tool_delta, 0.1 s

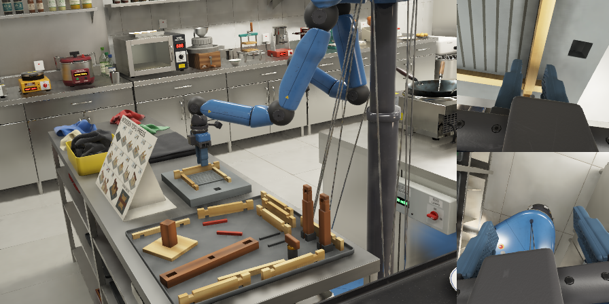R 231 558 2312, -21 97 15, 60 0 80, 94. L -147 641 1873, 0 100 0, -43 0 90, 27. Base. Camera 719, -2 31 95, 100 7 0

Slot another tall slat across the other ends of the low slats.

R500500500 L498487480500500505500 B500500500
